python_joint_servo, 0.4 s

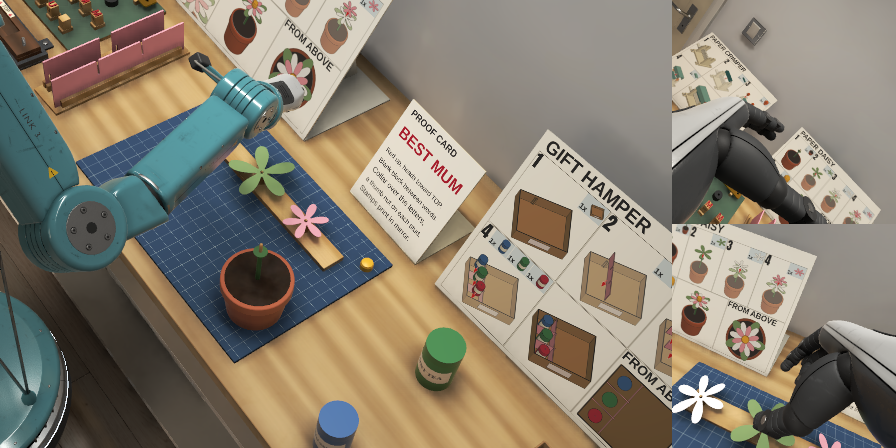R joints -13 44 11 104 56 -48 23, 415 -404 178, 14 41 -90, 96 -28 2, 37, tips 15 11 125, 15 83 125, 6 43 74. L joints -19 18 -18 131 8 -19 91, 390 86 330, 47 -88 -7, -88 -47 3, 96, tips 15 12 123, 21 -106 124, 4 -106 125. Torso joints 466. Base. Camera -406 -970 1236, 55 27 -79, 58 -80 12
right.servo_j([-0.233, 0.775, 0.190, 1.808, 0.974, -0.833, 0.401])
right.gripper.move(0.037)
right.move_thumb(0.015, 0.011, 0.125)
right.move_index(0.015, 0.083, 0.125)
right.move_middle(0.006, 0.043, 0.074)
left.servo_j([-0.327, 0.318, -0.309, 2.281, 0.135, -0.330, 1.596])
left.gripper.move(0.096)
left.move_thumb(0.015, 0.012, 0.123)
left.move_index(0.021, -0.106, 0.124)
left.move_middle(0.004, -0.106, 0.125)
torso.move(0.466)
base.move(0.000, 0.000, 0.000)

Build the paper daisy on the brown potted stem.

right.servo_j([-0.086, 0.703, -0.011, 1.758, 0.549, -0.924, 0.497])
left.servo_j([-0.327, 0.319, -0.309, 2.281, 0.136, -0.329, 1.597])
